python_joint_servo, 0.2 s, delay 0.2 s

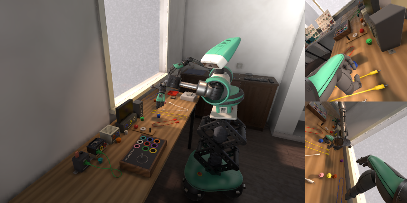R joints 67 79 -37 119 103 -53 -32, 510 -223 298, 45 11 -89, 41 85 32, 96, tips 15 -12 123, 21 106 124, 4 106 125, -13 107 122, -28 104 102. L joints 109 9 -119 74 94 -102 167, 534 102 61, 8 3 -100, 26 -97 0, 7, tips 17 -31 106, 18 -63 108, 6 -43 74, -10 -40 67, -22 -39 60. Torso joints 208. Base. Camera -21 1359 746, 40 -82 -41, -90 -44 0
right.servo_j([1.170, 1.386, -0.648, 2.073, 1.795, -0.917, -0.554])
right.gripper.move(0.096)
right.move_thumb(0.015, -0.012, 0.123)
right.move_index(0.021, 0.106, 0.124)
right.move_middle(0.004, 0.106, 0.125)
right.move_ring(-0.013, 0.107, 0.122)
right.move_little(-0.028, 0.104, 0.102)
left.servo_j([1.895, 0.154, -2.069, 1.287, 1.633, -1.781, 2.921])
left.gripper.move(0.007)
left.move_thumb(0.017, -0.031, 0.106)
left.move_index(0.018, -0.063, 0.108)
left.move_middle(0.006, -0.043, 0.074)
left.move_ring(-0.010, -0.040, 0.067)
left.move_little(-0.022, -0.039, 0.060)
torso.move(0.208)
base.move(0.000, 0.000, 0.000)

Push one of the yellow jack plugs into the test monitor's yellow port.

right.servo_j([0.944, 1.495, -0.573, 2.044, 2.304, -0.689, -1.387])
left.servo_j([1.871, 0.157, -2.049, 1.282, 1.605, -1.786, 2.922])
left.gripper.move(0.008)
left.move_thumb(0.017, -0.031, 0.107)
left.move_middle(0.006, -0.044, 0.075)
left.move_ring(-0.010, -0.040, 0.066)
left.move_little(-0.021, -0.039, 0.059)
